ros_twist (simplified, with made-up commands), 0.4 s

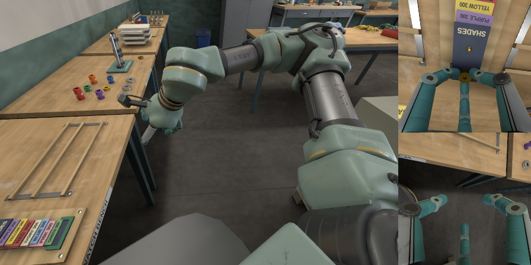R 485 -130 140, 50 24 -84, 60 -79 14, 72, tips 0 -44 146, 38 22 147, -38 22 146. L 484 329 61, 0 0 -100, -98 -18 0, 20, tips 0 18 146, 15 -9 146, -15 -9 146. Base. Camera 97 -44 465, 63 -40 -67, -53 -85 0

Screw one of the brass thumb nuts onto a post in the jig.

right_twist: {linear: {x: 0.000, y: 0.000, z: 0.000}, angular: {x: 0.00, y: 0.00, z: 0.00}}
right_gripper: {position: 0.072}
right_thumb: {thumb_x: 0.000, thumb_y: 0.000, thumb_z: 0.000}
right_index: {index_x: 0.000, index_y: 0.000, index_z: 0.000}
right_middle: {middle_x: 0.000, middle_y: 0.000, middle_z: 0.000}
left_twist: {linear: {x: 0.001, y: -0.002, z: 0.001}, angular: {x: 0.00, y: 0.00, z: 0.53}}
left_gripper: {position: 0.027}
left_thumb: {thumb_x: 0.000, thumb_y: 0.016, thumb_z: 0.003}
left_index: {index_x: 0.014, index_y: -0.013, index_z: 0.004}
left_middle: {middle_x: -0.017, middle_y: -0.010, middle_z: 0.004}
cmd_vel: {linear: {x: 0.000, y: 0.000}, angular: {z: 0.000}}
